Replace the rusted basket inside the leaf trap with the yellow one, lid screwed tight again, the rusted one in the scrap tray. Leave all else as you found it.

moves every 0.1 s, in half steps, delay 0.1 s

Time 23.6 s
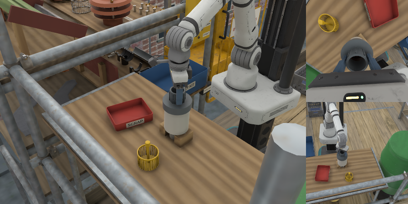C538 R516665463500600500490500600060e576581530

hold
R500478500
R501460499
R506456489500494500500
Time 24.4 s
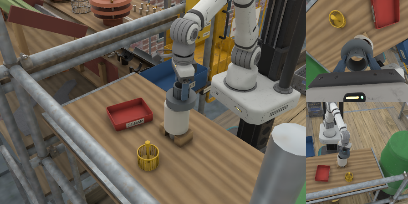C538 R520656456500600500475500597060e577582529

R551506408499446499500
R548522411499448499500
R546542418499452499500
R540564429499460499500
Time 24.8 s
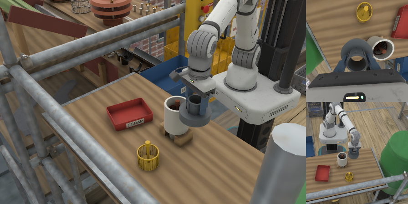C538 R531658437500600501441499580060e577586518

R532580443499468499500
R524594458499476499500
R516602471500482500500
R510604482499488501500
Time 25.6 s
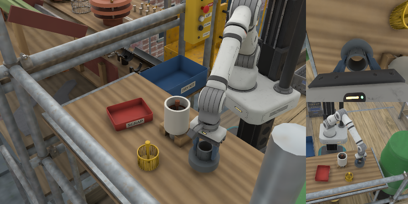C538 R539697423500600500422500562060e574598500

R500532500500500500500
R501514501
hold
hold
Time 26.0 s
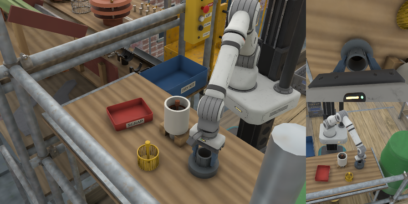C538 R539703423500600500421500562060e573600498

hold
R500500500500500500514
hold
hold
hold
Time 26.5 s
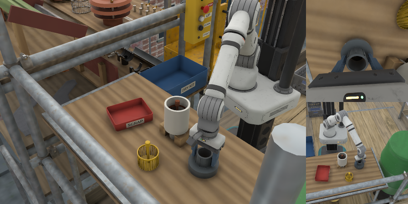C538 R539703423500600500421500562072e573600498

hold
hold
R500480500
R500458500
R499430501
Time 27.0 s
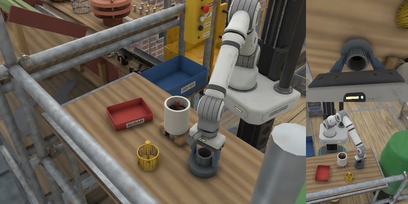C538 R539702423500600500421500562074e573600498

R498414504499500501500
R493402512496502504500
R488404525493504507500
R480412540488506511500
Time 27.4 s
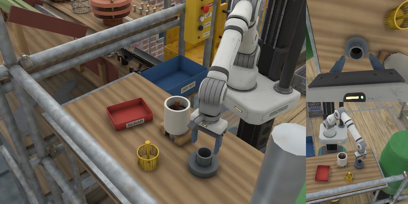C538 R538685424499600498422500562074e576594504

R471424554483508514500
R465436568478512518500
R461450578477512522460
R459462582475512526460
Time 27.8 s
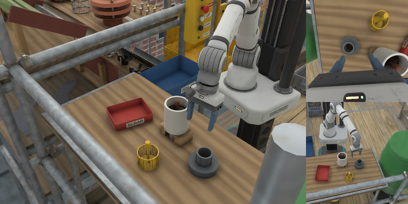C538 R532668435489598486426501567074e581583521

R458472586475514526460
R456478588475514526462
R458482584476514528500
R465490568481510523500
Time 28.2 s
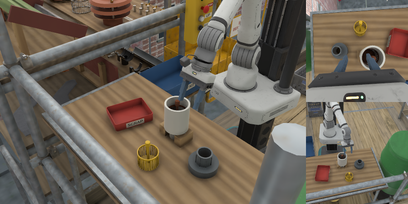C538 R523662453469590471432501574053e591576542

R476500550488508517500
R485506528494504508500
R493506510498502504500
hold
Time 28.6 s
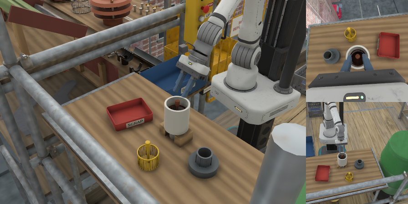C538 R517661464456582464437501577033e596574552

hold
hold
hold
R497514497
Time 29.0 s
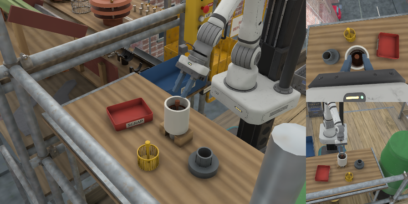C538 R517661465455582464437500578033e596574551

R495530494
R492544491
R490548490
R490542490
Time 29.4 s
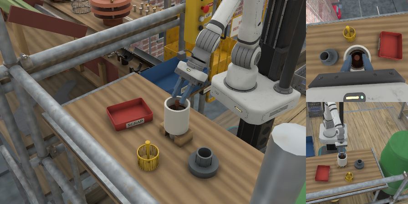C538 R516668463455582464437500578033e593574548

R493532493
R497518497
hold
R500500500
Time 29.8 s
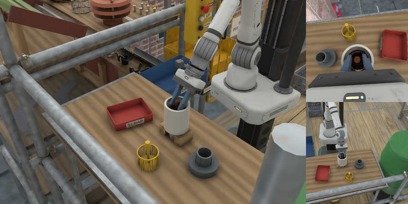C538 R514674462455582464437500578033e590575544

R500500500500500500467
hold
hold
hold
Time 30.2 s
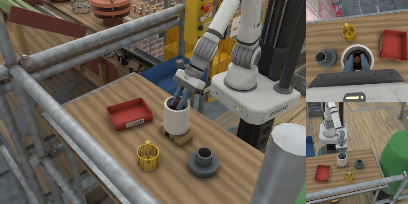C538 R514674462455582464437500578018e590575544

hold
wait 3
R500478500
R500456500
R500434500
